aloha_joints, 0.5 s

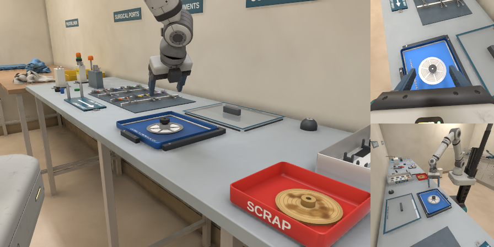R joints -35 32 104 62 37 68, 487 444 142, -2 64 -77, 99 11 7, 80. Torso joints 485. Camera 294 -400 294, 28 92 -29, 96 -29 -1
[-0.612, 0.554, 1.823, 1.088, 0.643, 1.186, 0.73, 0.485]

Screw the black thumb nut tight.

[-0.539, 0.491, 1.971, 1.512, 0.701, 0.930, 0.73, 0.485]
